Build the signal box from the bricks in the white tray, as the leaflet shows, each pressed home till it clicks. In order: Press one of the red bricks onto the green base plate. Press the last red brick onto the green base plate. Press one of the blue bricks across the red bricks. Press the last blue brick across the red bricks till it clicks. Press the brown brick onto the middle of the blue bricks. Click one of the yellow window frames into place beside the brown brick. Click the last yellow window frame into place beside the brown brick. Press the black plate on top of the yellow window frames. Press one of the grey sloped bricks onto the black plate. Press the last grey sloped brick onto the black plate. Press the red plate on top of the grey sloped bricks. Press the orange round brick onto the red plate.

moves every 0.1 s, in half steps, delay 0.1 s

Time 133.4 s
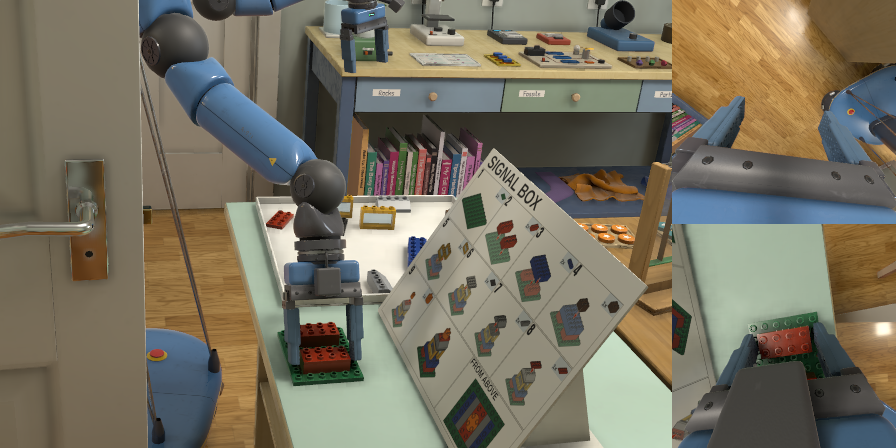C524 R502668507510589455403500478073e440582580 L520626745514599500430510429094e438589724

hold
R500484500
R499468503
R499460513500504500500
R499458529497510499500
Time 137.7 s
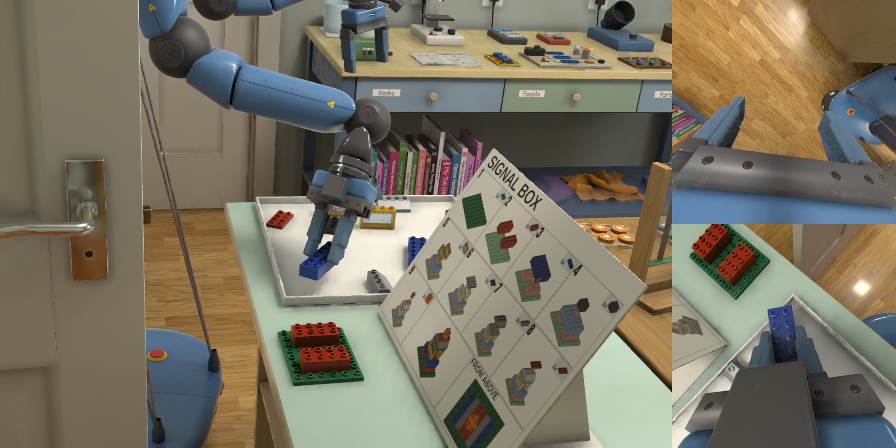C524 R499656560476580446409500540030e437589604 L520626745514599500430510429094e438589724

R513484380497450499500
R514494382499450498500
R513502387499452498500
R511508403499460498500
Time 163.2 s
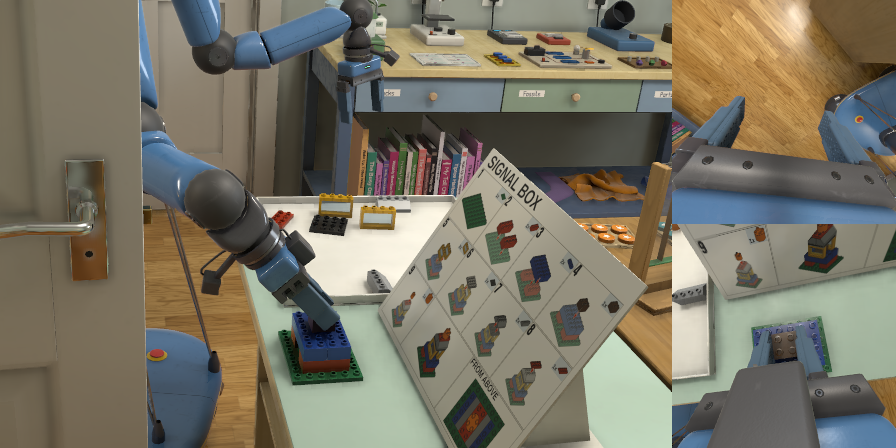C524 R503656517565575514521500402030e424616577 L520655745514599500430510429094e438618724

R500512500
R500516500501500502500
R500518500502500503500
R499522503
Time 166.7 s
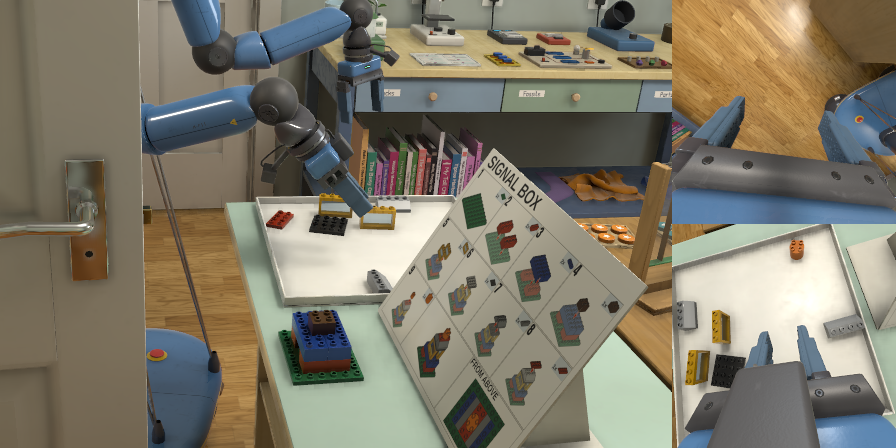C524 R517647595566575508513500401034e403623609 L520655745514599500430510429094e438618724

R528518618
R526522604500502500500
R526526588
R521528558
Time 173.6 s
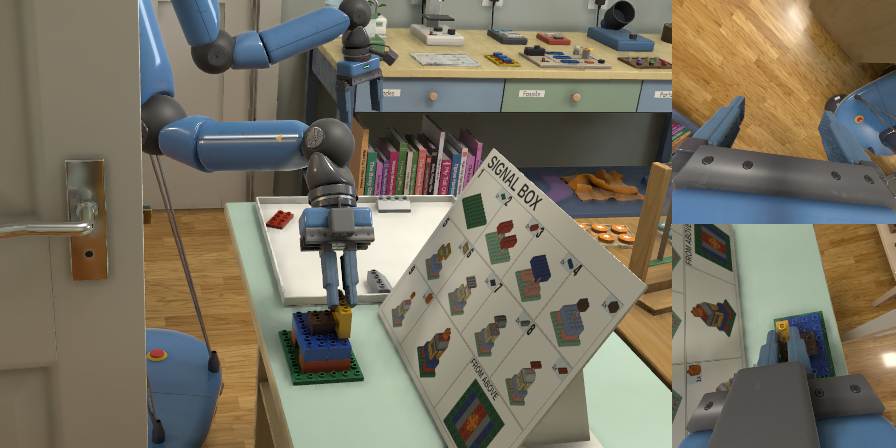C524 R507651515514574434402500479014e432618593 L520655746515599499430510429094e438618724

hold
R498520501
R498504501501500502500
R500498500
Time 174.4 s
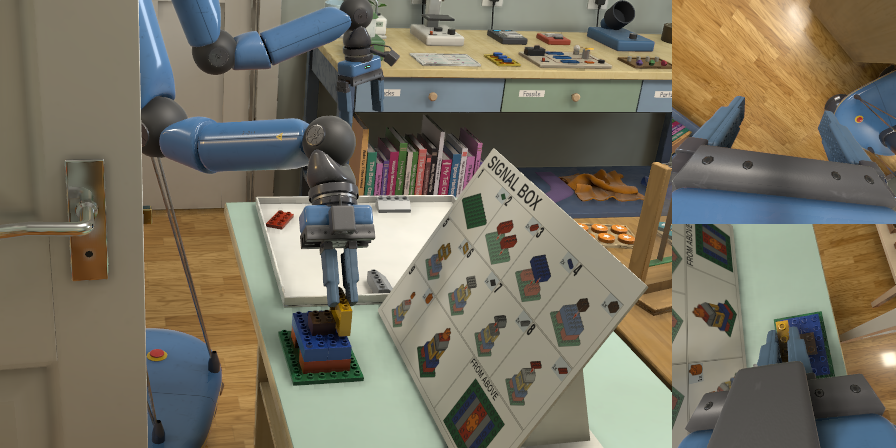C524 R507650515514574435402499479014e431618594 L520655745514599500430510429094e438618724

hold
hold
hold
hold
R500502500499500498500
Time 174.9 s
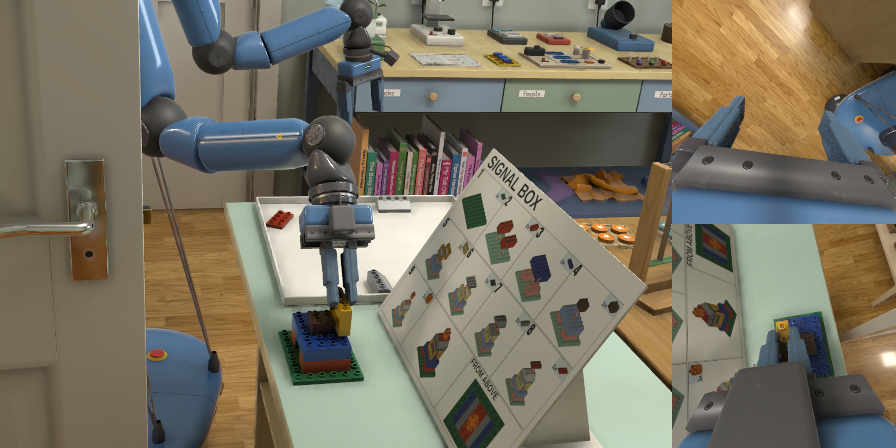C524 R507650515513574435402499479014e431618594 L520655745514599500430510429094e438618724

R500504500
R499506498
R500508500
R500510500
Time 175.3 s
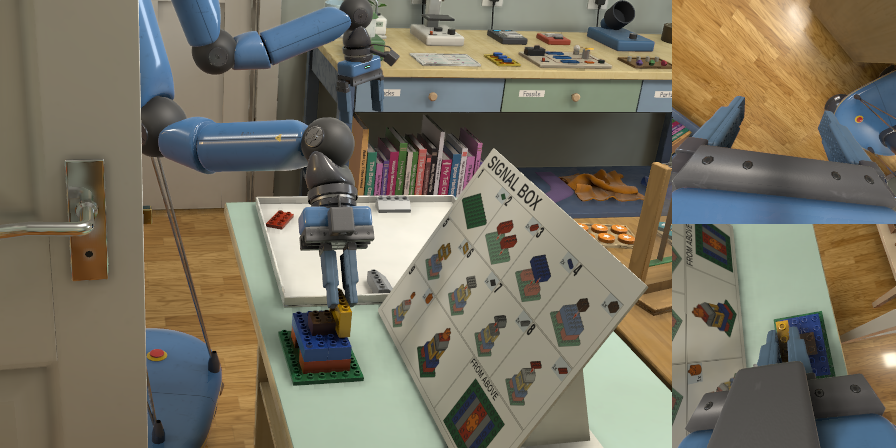C524 R507651515514574434402500479014e431618594 L520655745514599500430510429094e438618724

R498514501501500502500
R498520501
R498526501504500502500
R497532499
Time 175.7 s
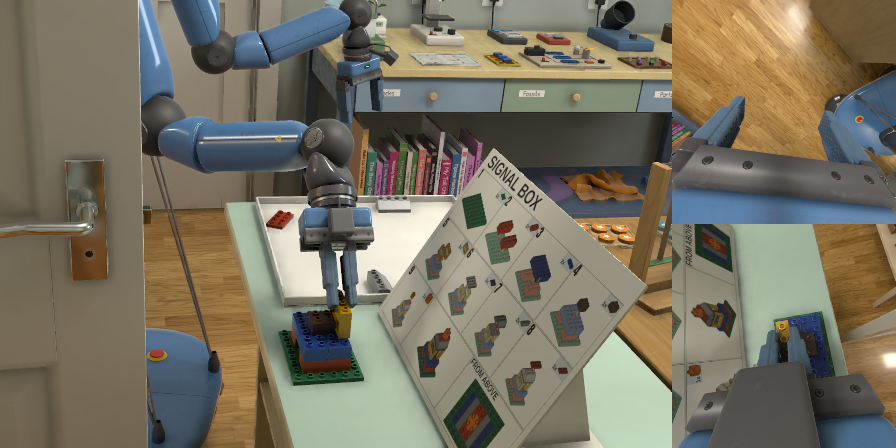C524 R507651514514574434402500479014e431618594 L520655745514599500430510429094e438618724

R497538499504500502500
hold
hold
hold
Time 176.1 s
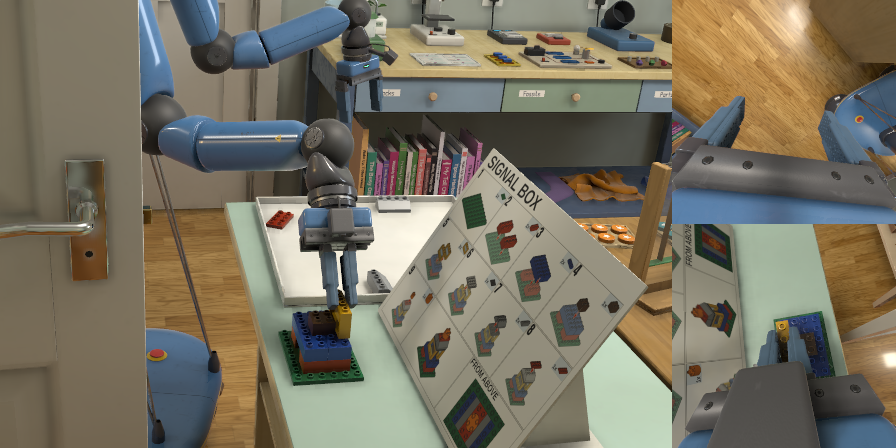C524 R507651514514574434402500479014e431618593 L520655746515599499430510429094e438618724

R498520501504500502500
R498506501501500502500
R500498500
R500494500500500500500
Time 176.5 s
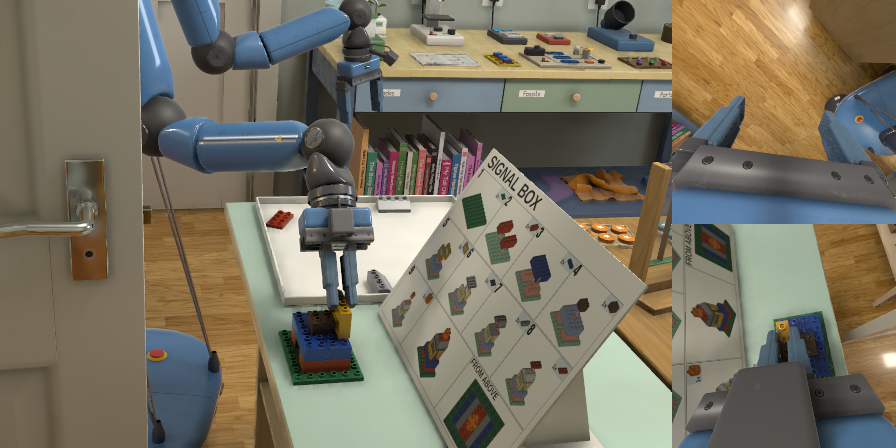C524 R507651515514574434402500479014e431618594 L520655745514599500430510429094e438618724

hold
R498494501
hold
hold
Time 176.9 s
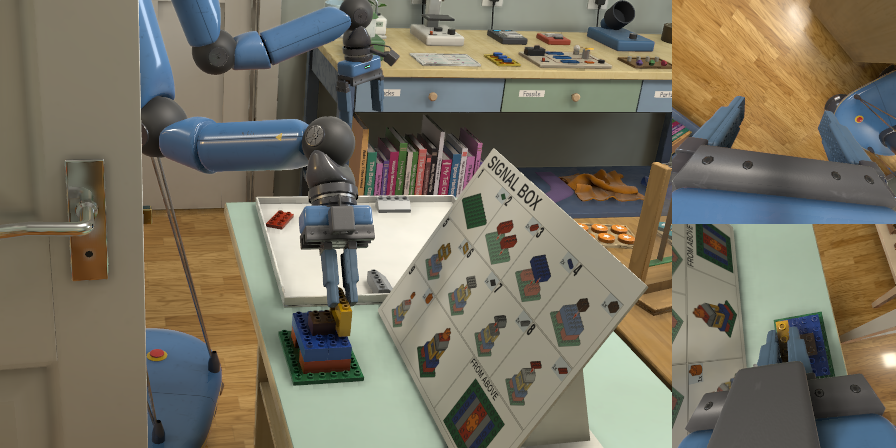C524 R507650515514574434402500479014e431618594 L520655745514599500430510429094e438618724

R500502500
hold
hold
hold
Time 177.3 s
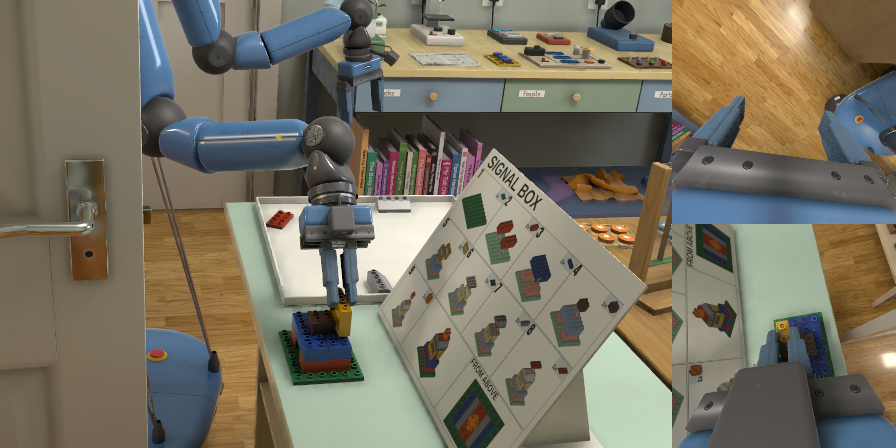C524 R507650515514574434402500479014e431618594 L520655745514599500430510429094e438618724

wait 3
R500502500
hold
R500504500
R500508500
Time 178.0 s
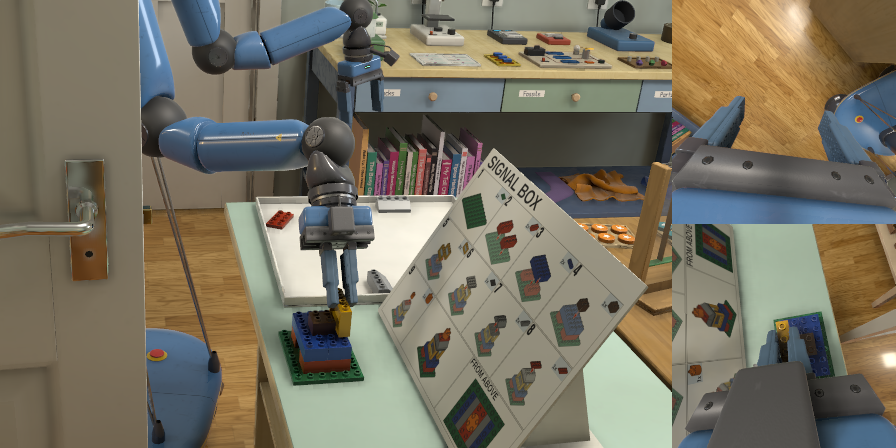C524 R507650515514574434402500479014e431618594 L520655745514599500430510429094e438618724

R498510501
R498514501
R498520501503500501500
R498526501504500502500
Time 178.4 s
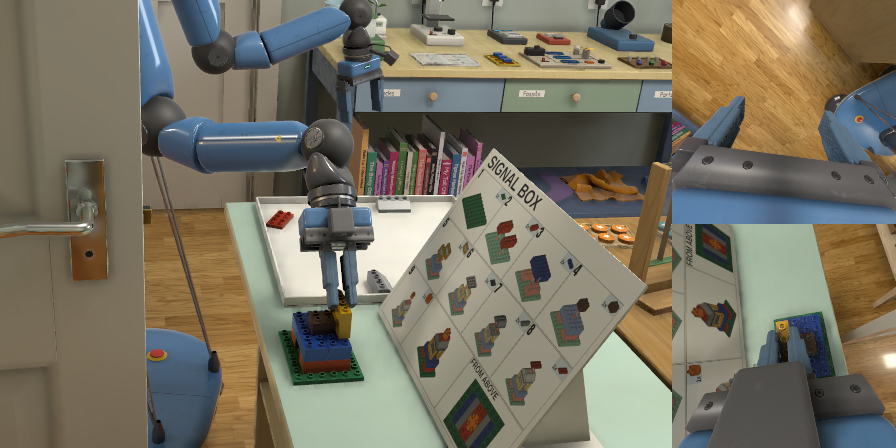C524 R507651515514574434402500479014e431618594 L520655745514599500430510429094e438618724

R498532501
R497538499504500502500
hold
hold
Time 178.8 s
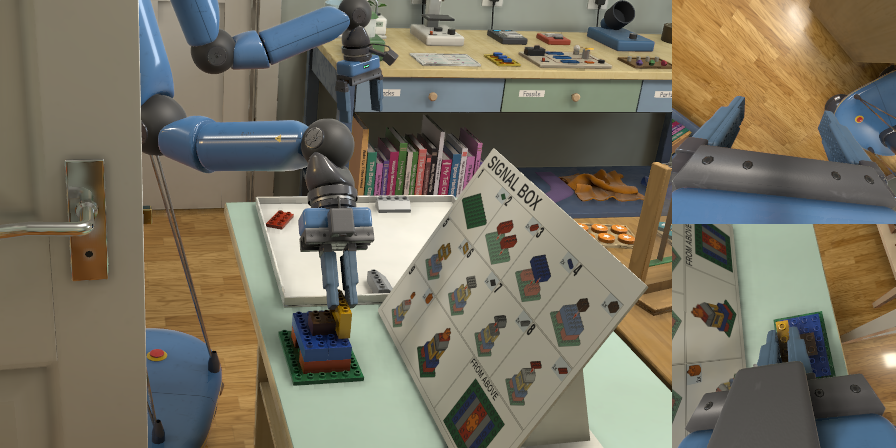C524 R507651514514574434402500479014e431618593 L520655745515599499430510429094e438618724

hold
R498520501502500503500
R498506501501500502500
R498498501
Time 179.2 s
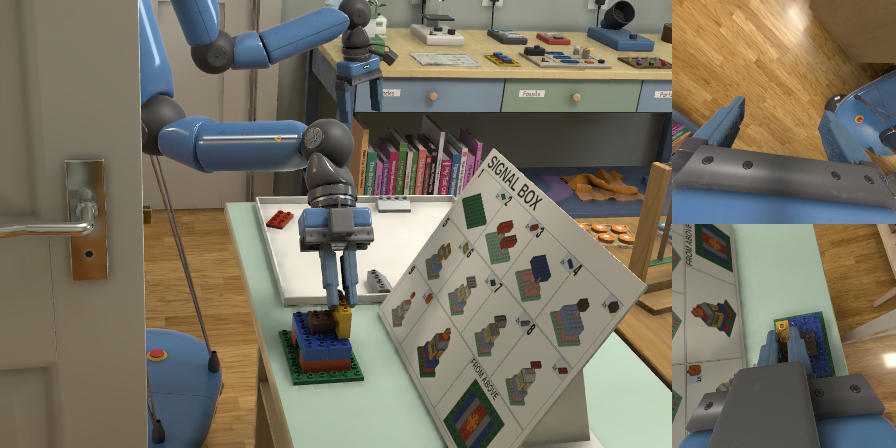C524 R507651515514574434402500479014e431618593 L520655745514599500430510429094e438618724

R500494500500500500500
hold
R498494501
hold
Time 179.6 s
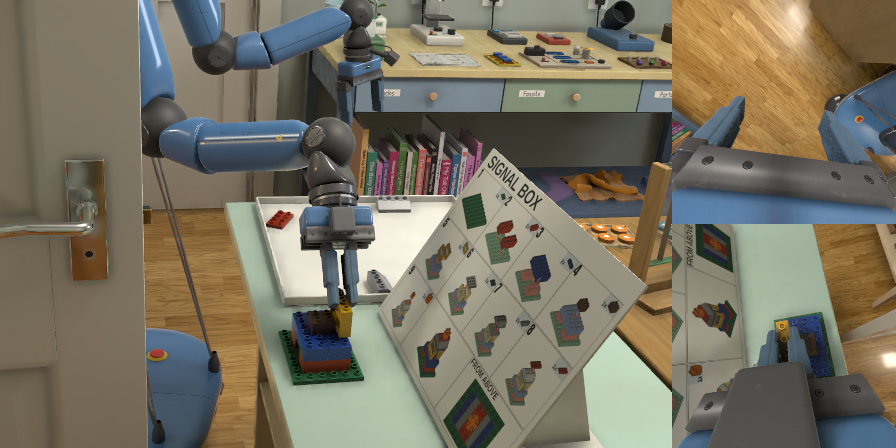C524 R507650515514574434402500479014e431618594 L520655745514599500430510429094e438618724

hold
hold
hold
hold
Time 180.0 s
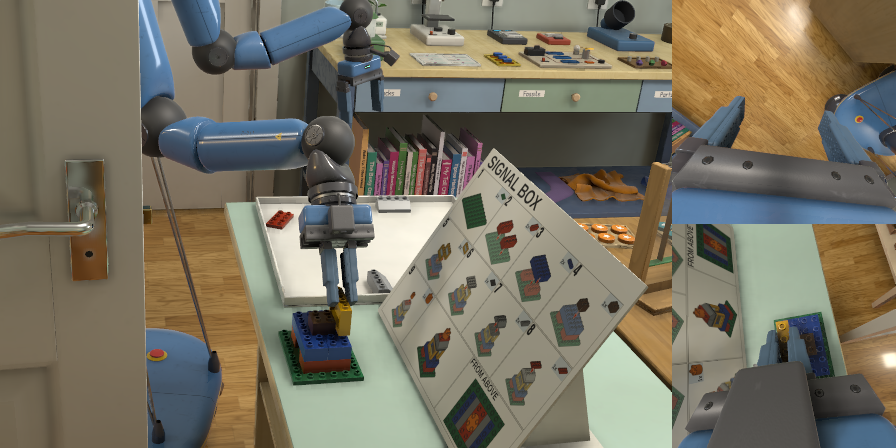C524 R507650515514574434402500479014e431618594 L520655745514599500430510429094e438618724

R498502501
R500504500
R500506500
R500508500
R500510500
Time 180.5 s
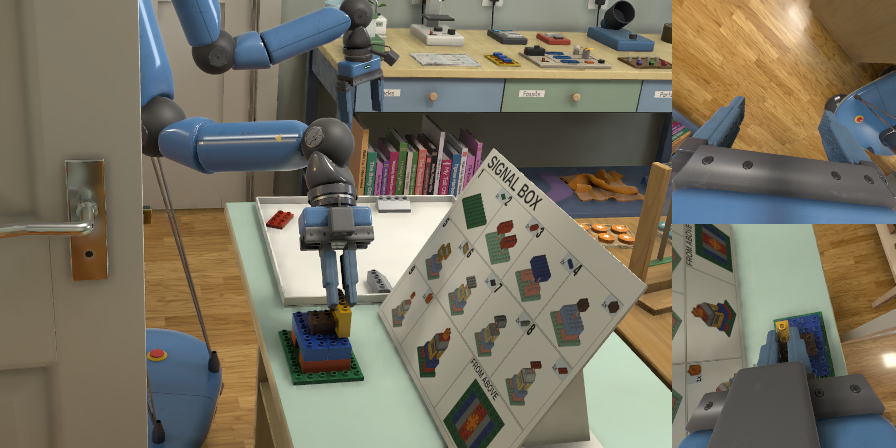C524 R507651515514574434402500479014e431618594 L520655745514599500430510429094e438618724

R500514500
R500520500503500501500
R500528500
R498532501504500502500
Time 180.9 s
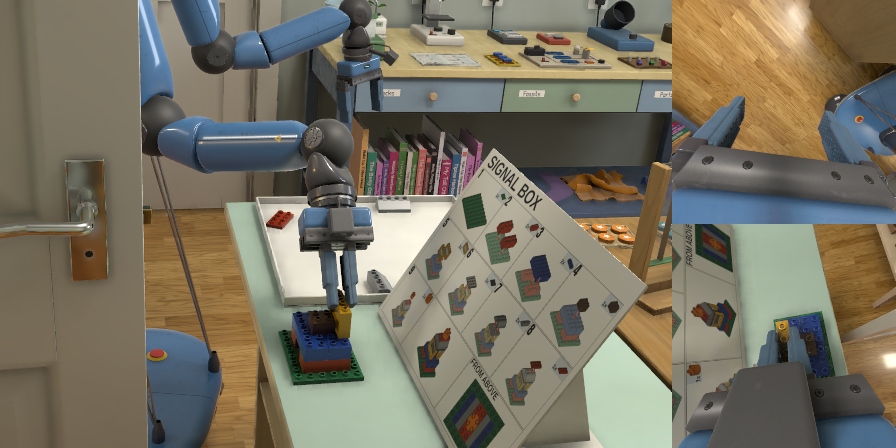C524 R507651515514574434402500479014e431618594 L520655745514599500430510429094e438618724

R497538499
hold
hold
hold
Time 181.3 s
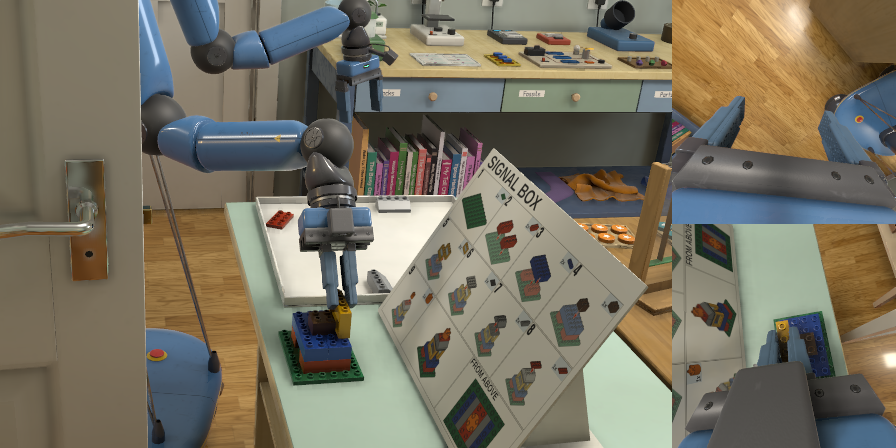C524 R507651515514574434402500479014e431618593 L520655746515599499430510429094e438618724

R498522501501500502500
R498506501500500500500
R500498500
R500494500
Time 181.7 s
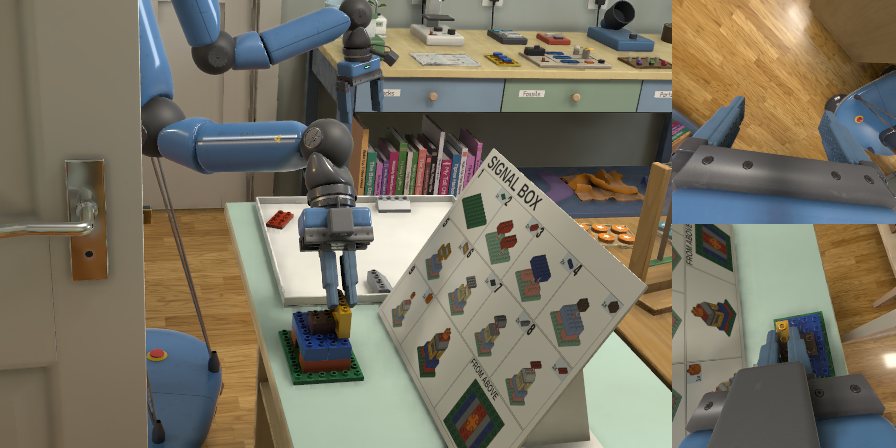C524 R507651515514574434402500479014e431619594 L520655745514599500430510429094e438618724

hold
hold
hold
R500500500
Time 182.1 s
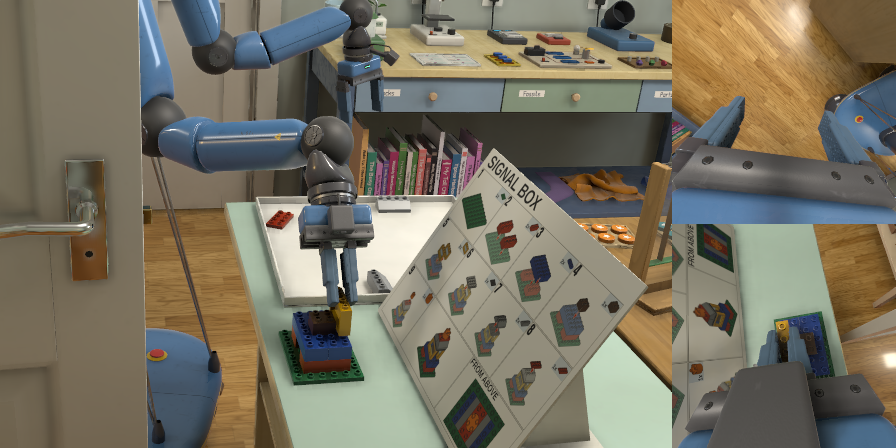C524 R507650515514574434402500479014e431618594 L520655745514599500430510429094e438618724

hold
hold
hold
hold
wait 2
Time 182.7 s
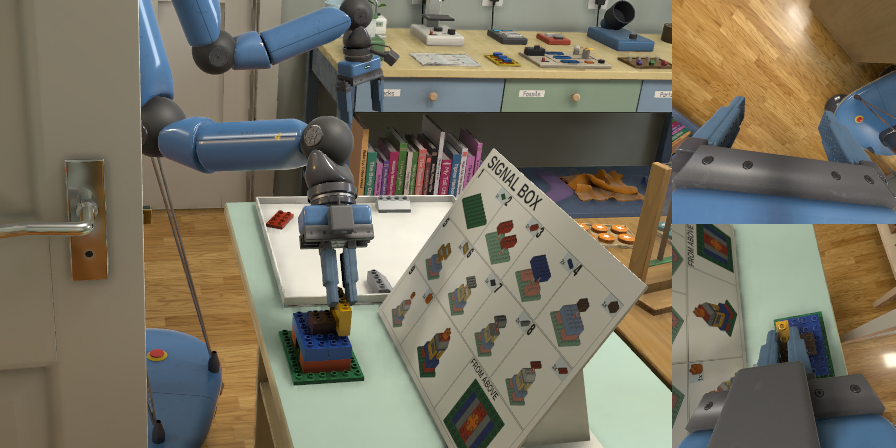C524 R507650515514574434402500479014e431618594 L520655745514599500430510429094e438618724

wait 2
R500502500
R500506500
R500508500
R500510500
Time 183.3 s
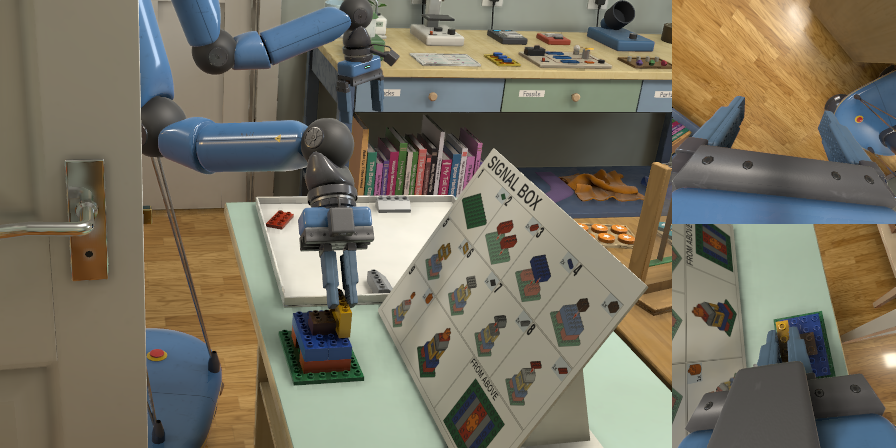C524 R507651515514574434402500479014e431618594 L520655745514599500430510429094e438618724

R500512500
R500518500501500502500
R500520500
R497524499504500502500
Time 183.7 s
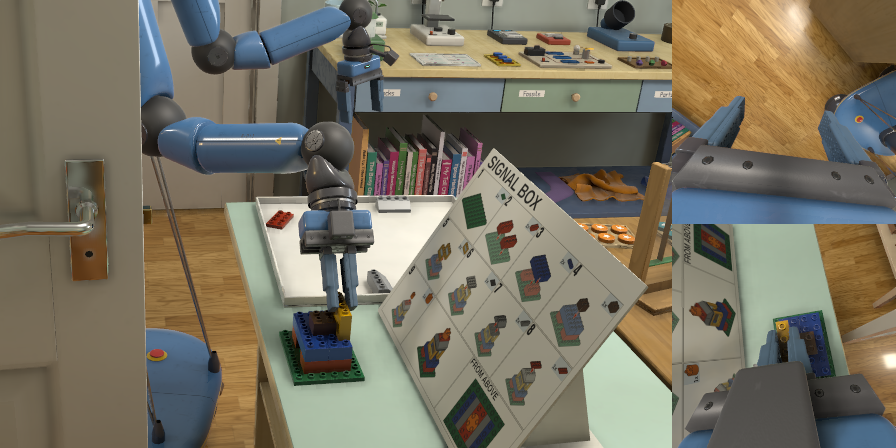C524 R507652515514574434402500479014e431618594 L520655745514599500430510429094e438618724

R497530499
hold
hold
hold
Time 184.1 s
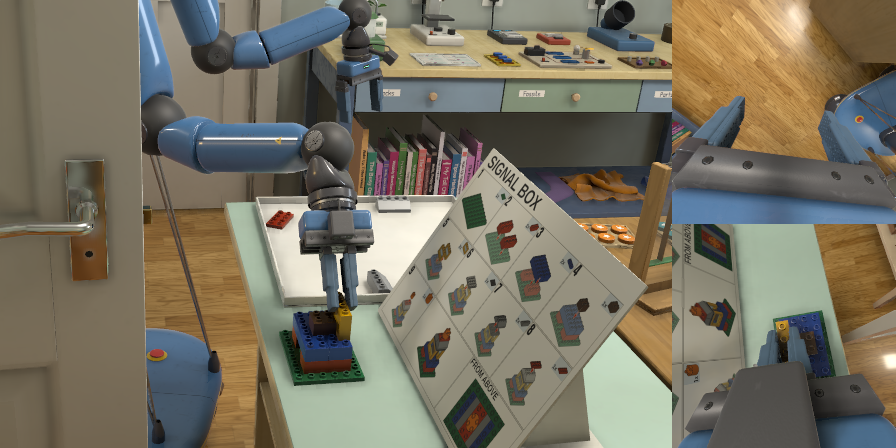C524 R507652515514573434402500479014e431618594 L520655746514599500430510429094e438618724

R497516499504500502500
R498504501503500501511
R500502500
hold
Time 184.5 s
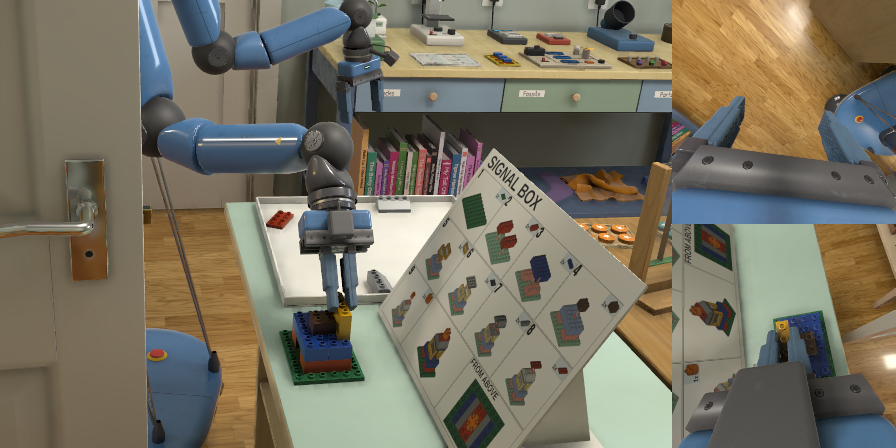C524 R507652515514573434402500479014e430619594 L520655745514599500430510429094e438618724

hold
hold
R500500500500500500500
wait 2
R498484501
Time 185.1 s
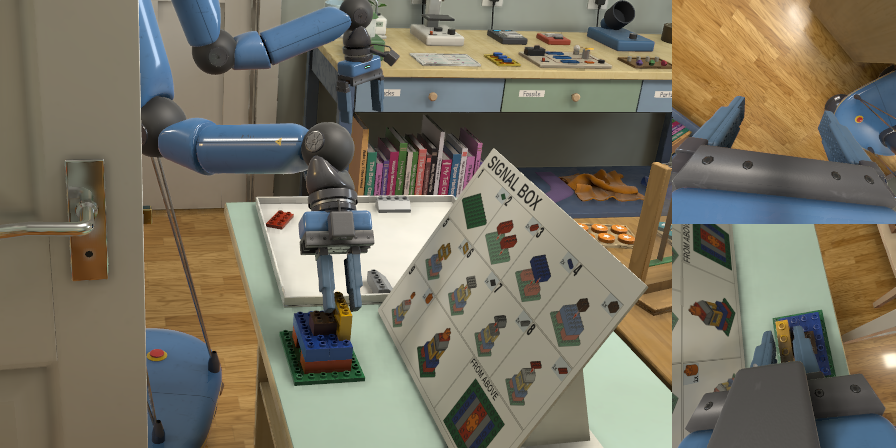C524 R507652515514574434402500479025e431618594 L520655745514599500430510429094e438618724

R499470503
R499466513500496500500
R498468527500490500500
R500474555501482502500
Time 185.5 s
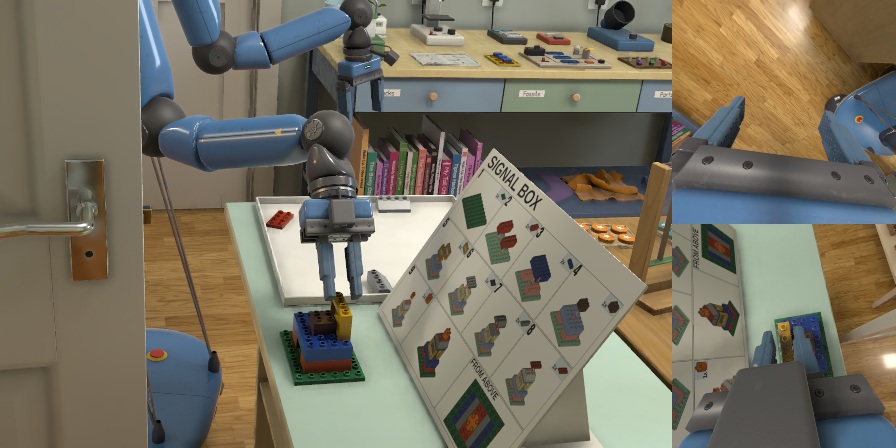C524 R507647516515574434403500478025e430619594 L520655745514599500430510429094e438618724

R500480581503474501509
R497486604503466501500
R497490618503462501500
R499496624503460501500
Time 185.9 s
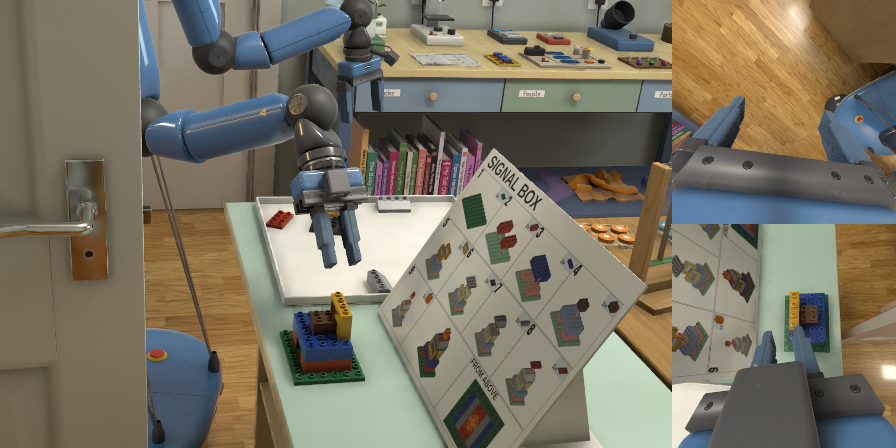C524 R507642533527575439409500459025e421621601 L520655745514599500430510429094e438618724

R499498624503460501500
R499502624503460501500
R498504627501458502500
R499506629502458503500
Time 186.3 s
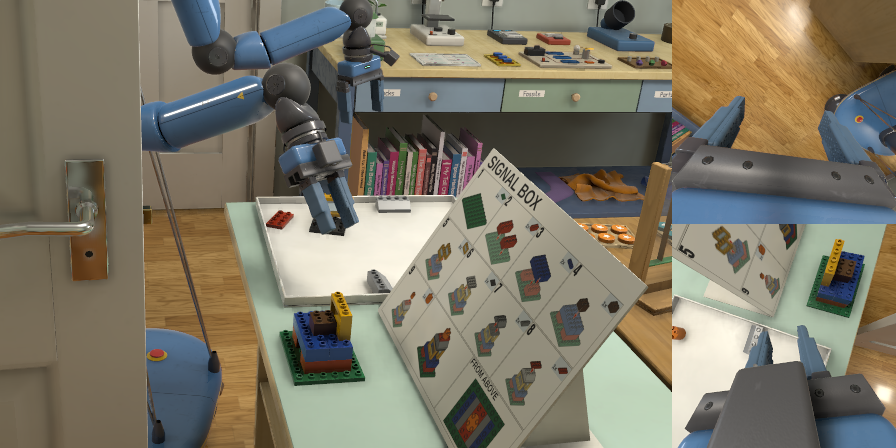C524 R506642561543576451425500434034e407623608 L520655745514599500430510429094e438618724

R499508629504458502500
R498510627504458502500
R499512629502460503500
R499516629502460503500
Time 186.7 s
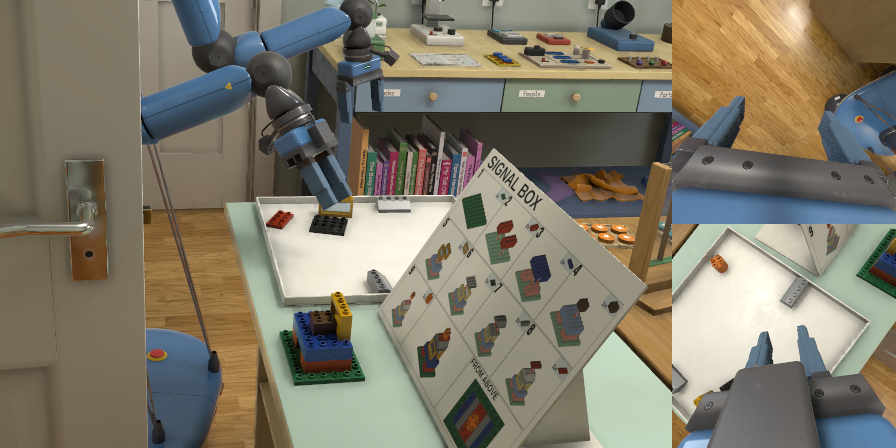C524 R505643589555578468450499413034e397623609 L520655745514599500430510429094e438618724

R499518629504458502500
R500522626504458502500
R501526620501462502500
R505532604501468502500
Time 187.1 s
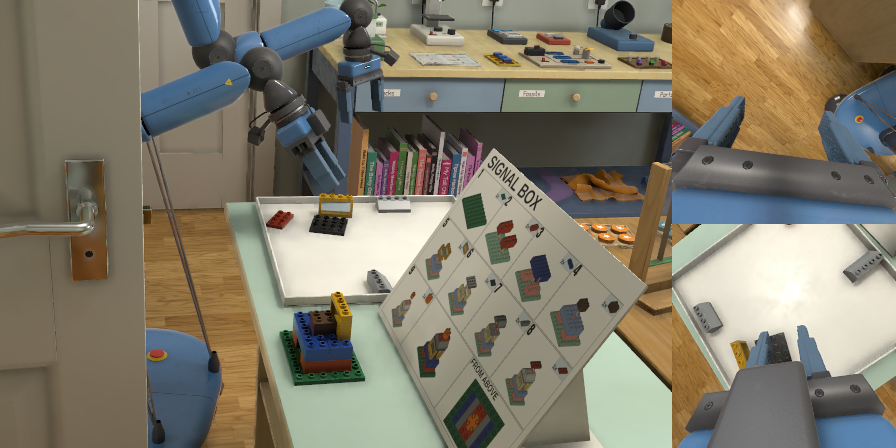C524 R504647618560579487479500402034e395622606 L520655745514599500430510429094e438618724

R506534584501472502500
R507532552501482502500
R507528526503492501500
R505516511
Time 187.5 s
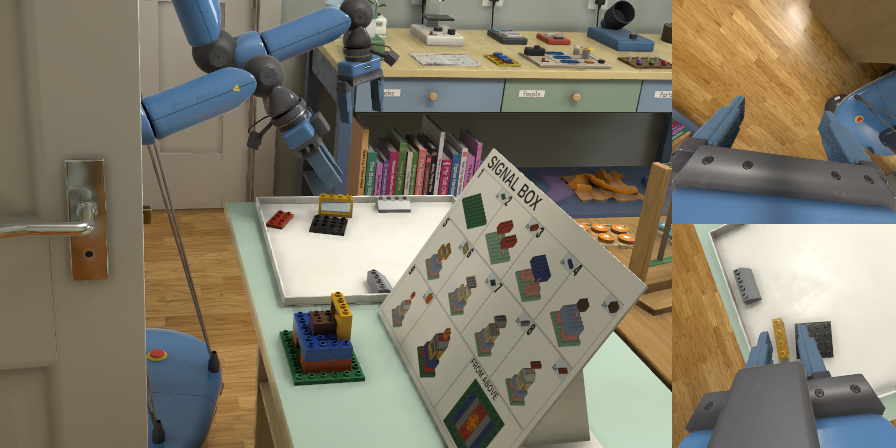C524 R505654636560580498498499400034e398623605 L520655745514599500430510429094e438618724

R502504503500498500500
R500500500
hold
R500502500
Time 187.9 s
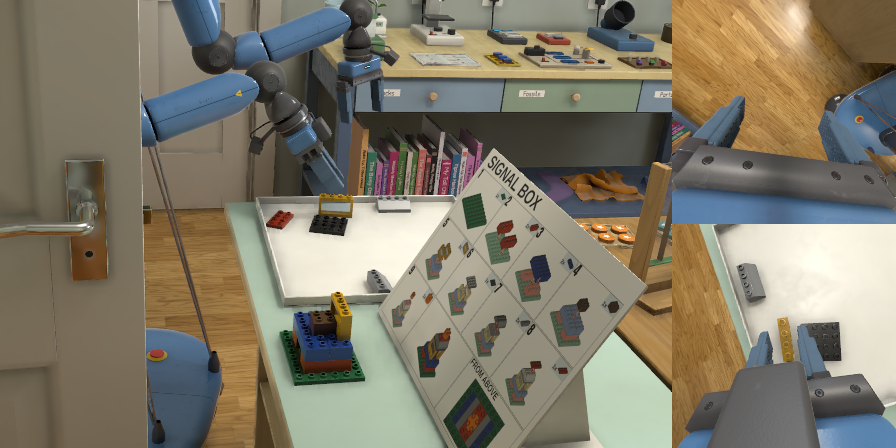C524 R506656637560580500500500400034e398623605 L520655745514599500430510429094e438618724

R503506501
R504512500
R507520500
R507524500
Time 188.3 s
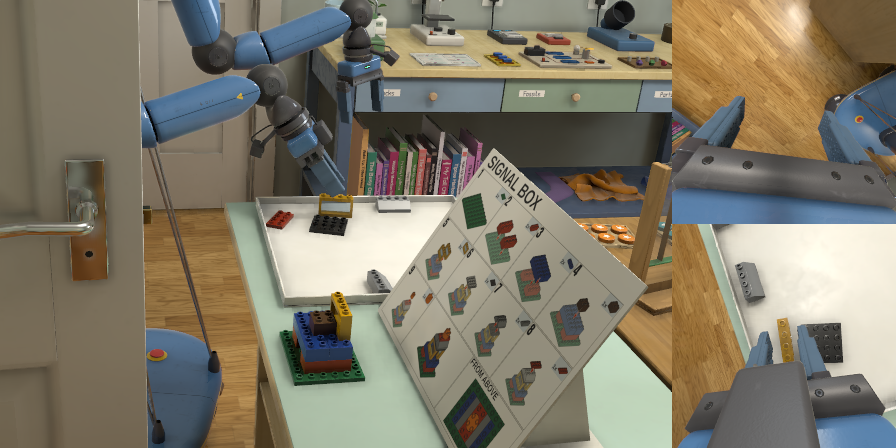C524 R507658637560580500500500400034e399623605 L520655745514599500430510429094e438618724

R506520501
R504514500500500500466
R503508501
R500504500
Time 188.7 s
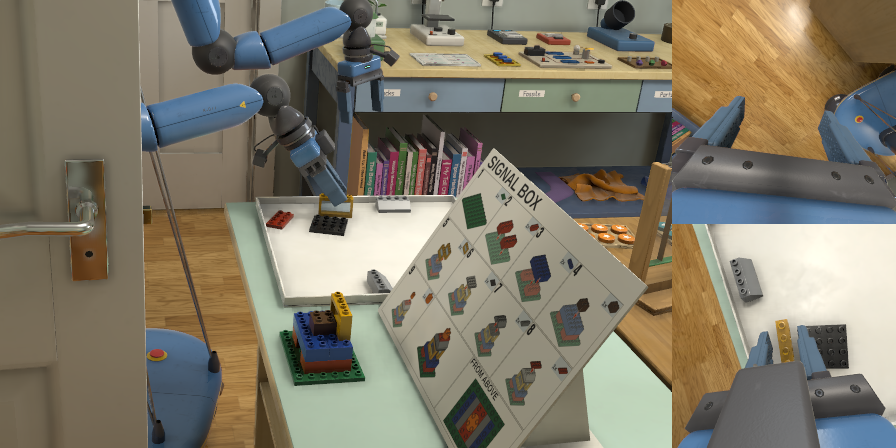C524 R508662637560580500500500400034e399623606 L520655745514599500430510429094e438618724

hold
hold
hold
hold
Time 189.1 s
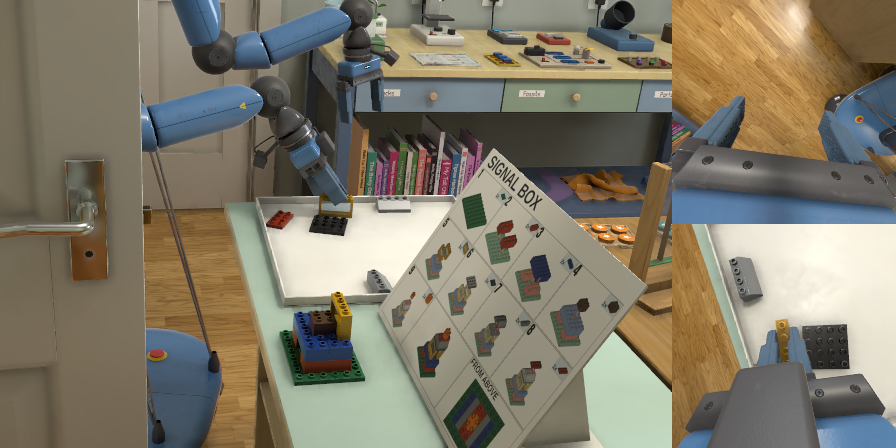C524 R508662637560580500500500400014e399623606 L520655745514599500430510429094e438618724

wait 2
R500482500
R500462496500502500500
R499446472500510500500
R497436443500518500500
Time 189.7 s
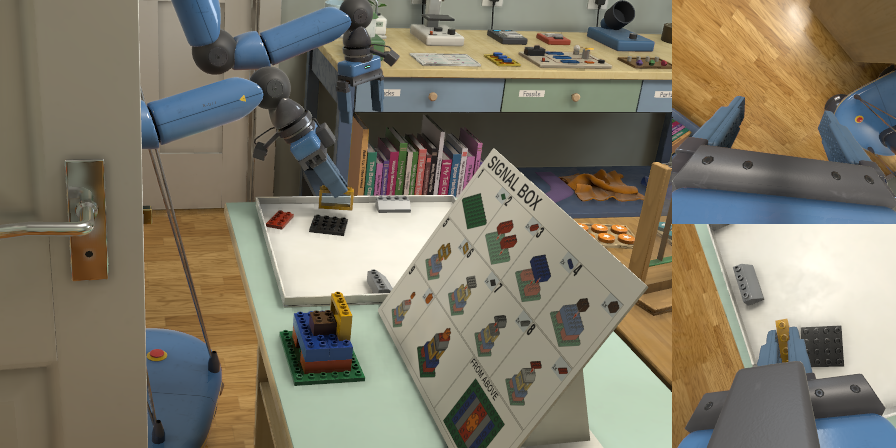C524 R508657636560580499499500400014e400623606 L520655745514599500430510429094e438618724

R492438410500526500500
R488444384500536500500
R486454371500540500500
R486464367498542501500
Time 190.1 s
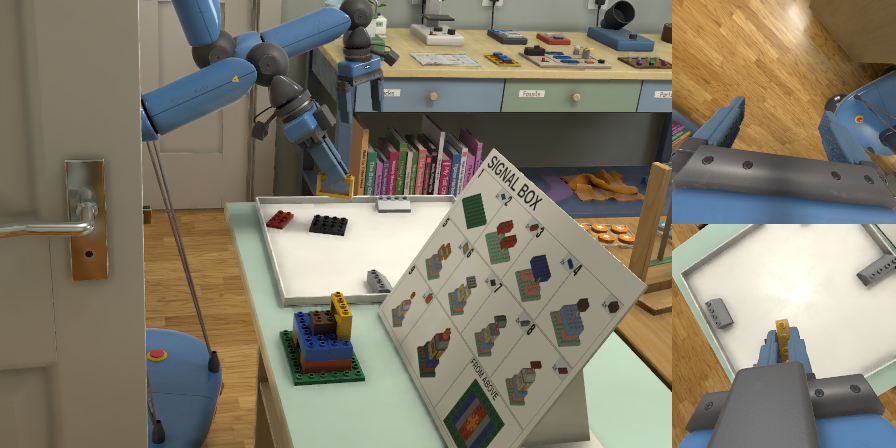C524 R506644615559580487477501403014e398623607 L520655745514599500430510429094e438618724

R488472366498544501500
R486476364498544501500
R485480362497544499500
R485482362497544499500
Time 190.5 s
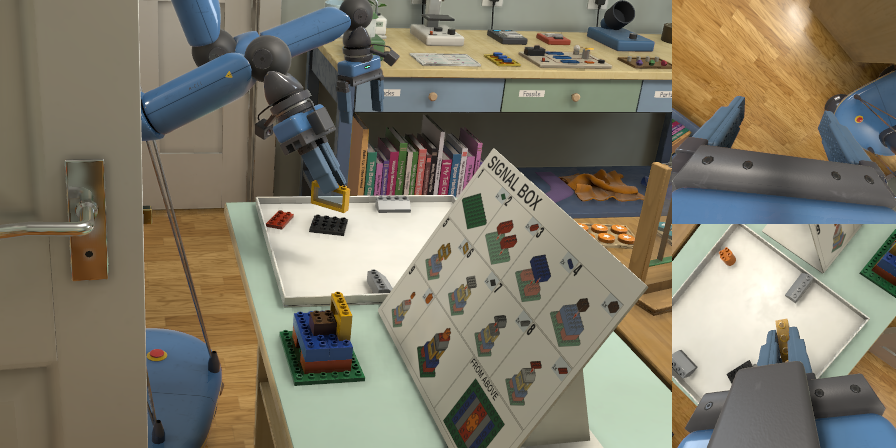C524 R503637585551580469447501415014e400623609 L520655745514599500430510429094e438618724

R483486362498544501500
R483488362498544501500
R483492362498544501500
R484496363500544500500
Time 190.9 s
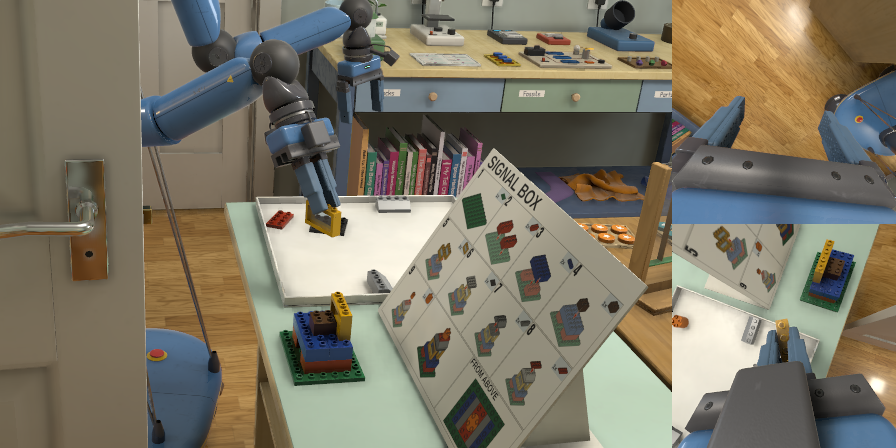C524 R500634554538580454422500437014e409623608 L520655745514599500430510429094e438618724

R482500364499542498500
R481504367497542499500
R484508382498538501500
R488512403498532501500
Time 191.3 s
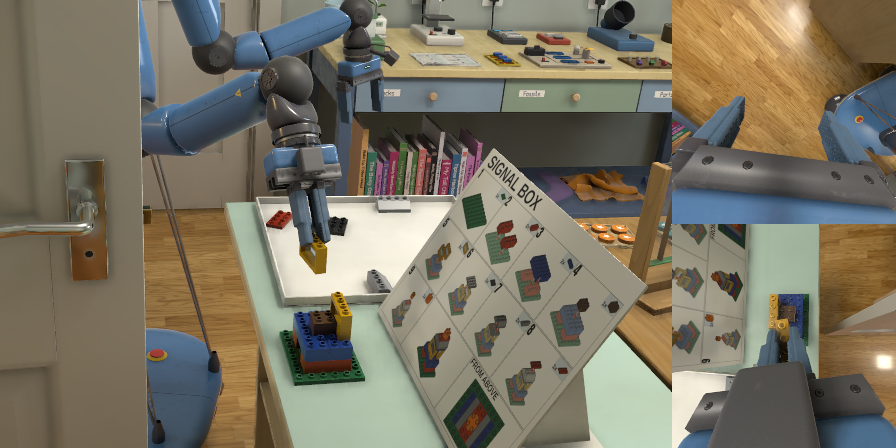C524 R496635525522580444406500465014e421621599 L520655745514599500430510429094e438618724

R491516434498522501500
R495520463500512500500
R498516482
R500512496
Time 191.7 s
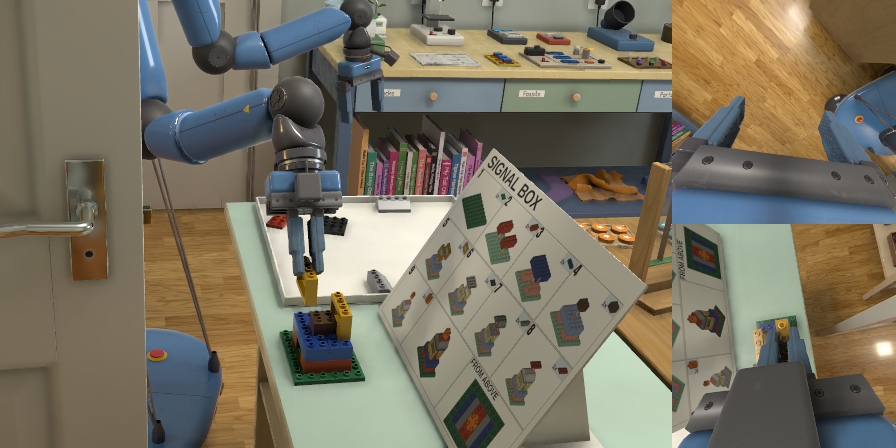C524 R495639512513580441402500478014e427619592 L520655745514599500430510429094e438618724

hold
hold
R500500500
hold
R500502500
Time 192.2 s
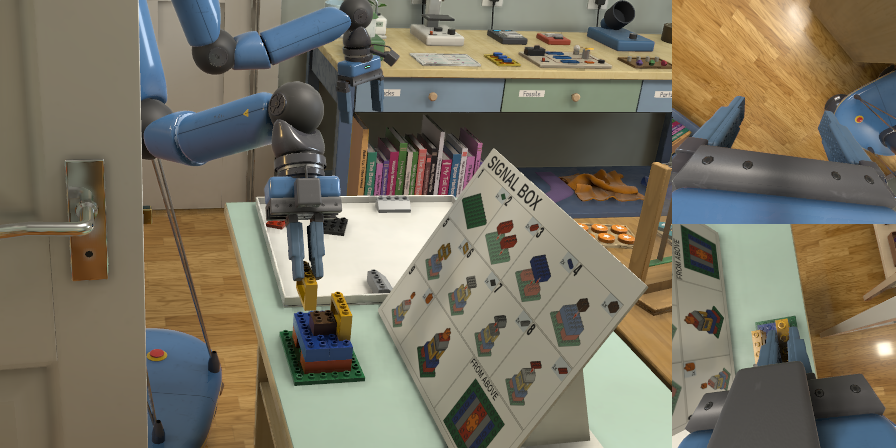C524 R495640512513580441402500478014e427619592 L520655745514599500430510429094e438618724

R498510501
R498520501
R498528501
R500528500
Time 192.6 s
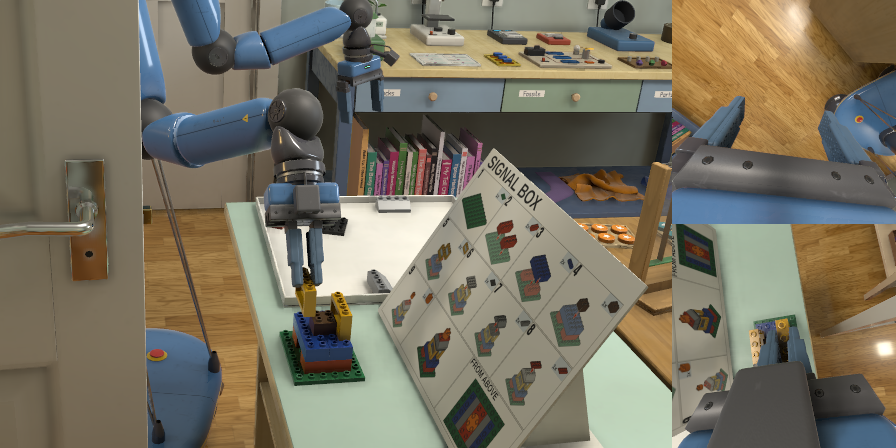C524 R495643512513580441402500478014e426619593 L520655745514599500430510429094e438618724

R500524500
R500522500
R503518501
R504514500
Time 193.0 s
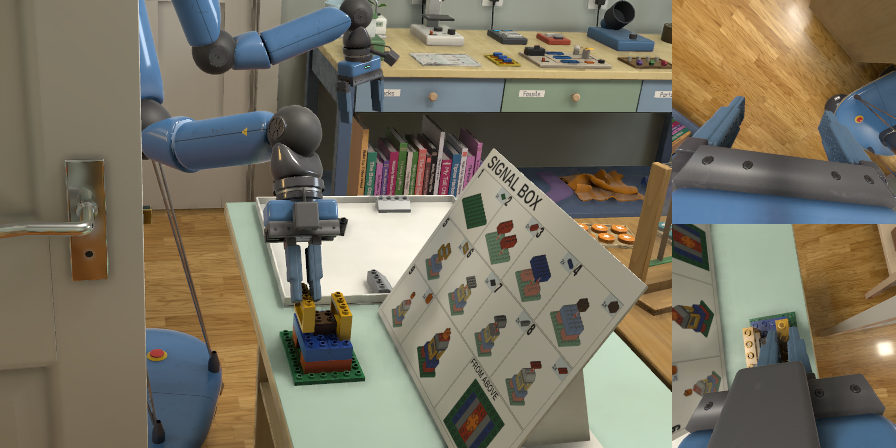C524 R495649512513580441402500478014e425620594 L520655745514599500430510429094e438618724

R503510501
R501506502
R500506500
R500508500
